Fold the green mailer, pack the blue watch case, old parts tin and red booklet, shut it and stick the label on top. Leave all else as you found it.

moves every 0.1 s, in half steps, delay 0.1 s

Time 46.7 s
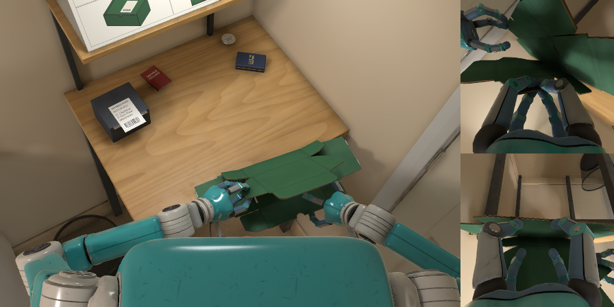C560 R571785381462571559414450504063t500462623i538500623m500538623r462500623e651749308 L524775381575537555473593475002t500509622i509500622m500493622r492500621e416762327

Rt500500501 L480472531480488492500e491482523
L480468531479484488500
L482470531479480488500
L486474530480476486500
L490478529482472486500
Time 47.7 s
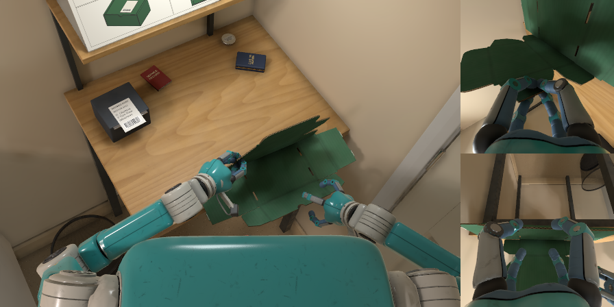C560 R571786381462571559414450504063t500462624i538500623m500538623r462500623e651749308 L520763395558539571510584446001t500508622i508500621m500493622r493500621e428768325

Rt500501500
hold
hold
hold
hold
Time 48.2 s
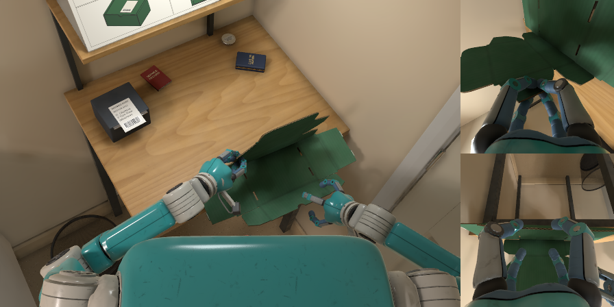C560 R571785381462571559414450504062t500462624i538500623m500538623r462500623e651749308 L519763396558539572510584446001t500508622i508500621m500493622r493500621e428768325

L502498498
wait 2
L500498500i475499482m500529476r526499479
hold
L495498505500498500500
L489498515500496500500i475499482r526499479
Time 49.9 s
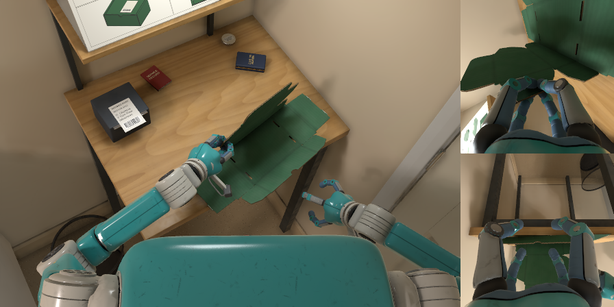C560 R571786381462571559414450504062t500462624i538500623m500538623r462500623e651749308 L511763407550539577516583447001t500508622i508500621m500493622r493500621e427767327

Li476498483r526498479
L505502493500504500500i476498483r526498479
L514514482500514502500i476498483m499530475r526498479
L523522474505522505500i476498483m499530475r526498479
L526522471511524512500i476498483m499530475r526498479
L524528472512522518500i476498483m499530475r526498479
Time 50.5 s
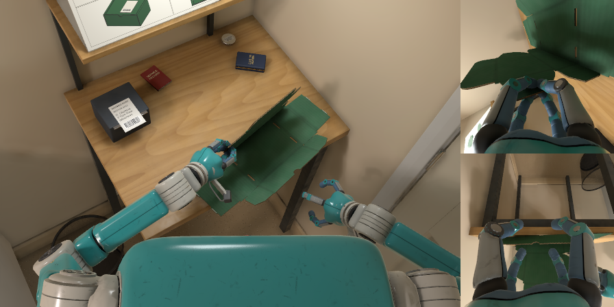C560 R571785381462571559414450504062t500462624i538500623m500538623r462500623e651749308 L515766403558538572508586449001t500508622i508500621m500493622r493500621e424765327

L523532476513522520500i476498483m499530475r526498479
L522534479515520521500i476498482r526498478
L520536479515518521500i476498482m499530474r526498478
L518534481512516518500i475497482m499529474r526498478
L513532487507514515500i475497482m499529474r527498478
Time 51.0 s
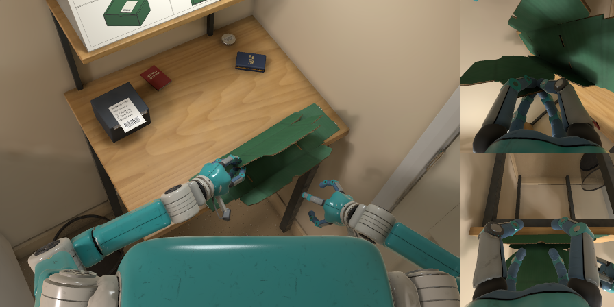C560 R571785381462571559414450504062t500462624i538500623m500538623r462500623e651749308 L521773396563538568484592464001t500508622i509500622m500494622r493500621e422764328

L510532490505512511500i475497481r527498478
L510534491505512511500i474497481m499529475r527498479
L509532494502510508500i473497480m499529475r527498479
L503524497497504505500i473497479m499529475r527498479
L500518498t500480486i471500478m500528478r527500480
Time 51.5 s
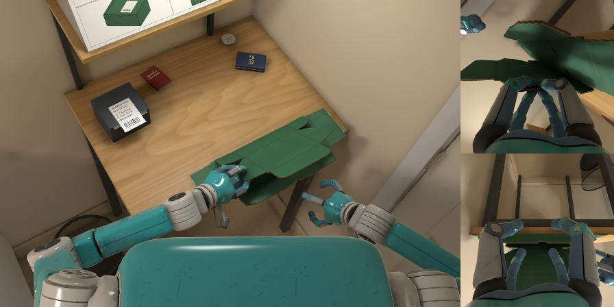C560 R571785381462571559414450504062t500462624i538500623m500538623r462500623e651749308 L524777394567536565473593476002t500509623i511500623m500494622r492500621e421764329

hold
hold
hold
hold
hold
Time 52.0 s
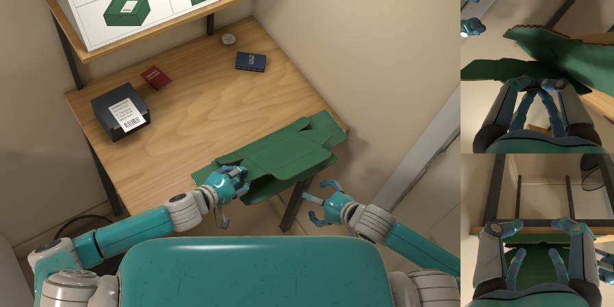C560 R571785381462571559414450504062t500462624i538500623m500538623r462500623e651749308 L524777393567536565473593476002t500509623i511500623m500494622r492500621e422764328

hold
hold
hold
hold
hold
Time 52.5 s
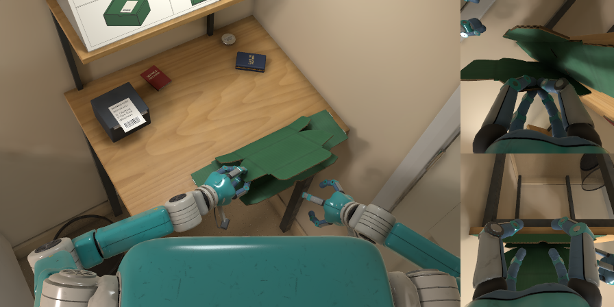C560 R571785381462571559414450504062t500462624i538500623m500538623r462500623e651749308 L524777393567536565473593476002t500509623i511500623m500494622r492500621e422764328

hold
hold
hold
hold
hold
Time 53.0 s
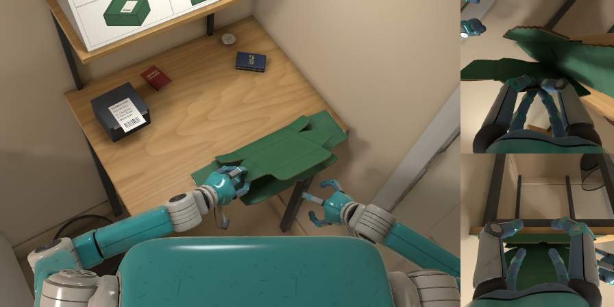C560 R571785381462571559414450504062t500462624i538500623m500538623r462500623e651749308 L524777393567536565473593476002t500509623i511500623m500494622r492500621e422764328

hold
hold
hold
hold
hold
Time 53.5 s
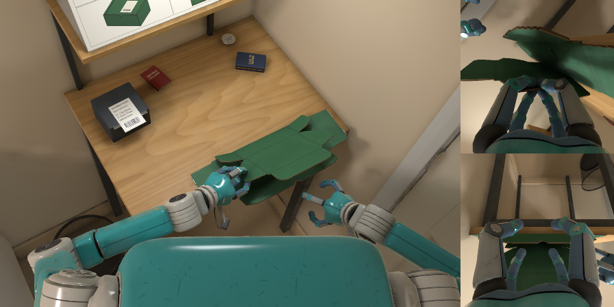C560 R571785381462571559414450504062t500462624i538500623m500538623r462500623e651749308 L524777393567536565473593476002t500509623i511500623m500494622r492500621e422764329

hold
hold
L497514503492500502500
L498514500
L500518500497500505500
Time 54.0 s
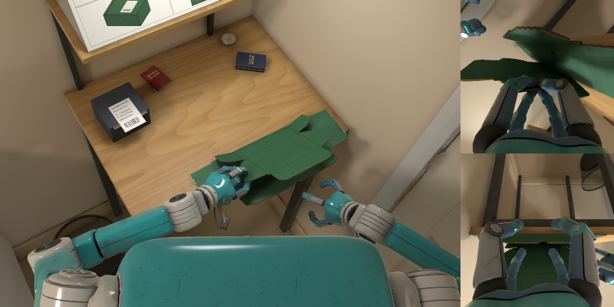C560 R571785381462571559414450504062t500462624i538500623m500538623r462500623e651749308 L524777393567536565473593476002t500509623i511500623m500494622r492500621e421764329

L500522498499498506500
L502524498502498508500
L502524498502500508500
L500524498502500508500
L500524498499500506500
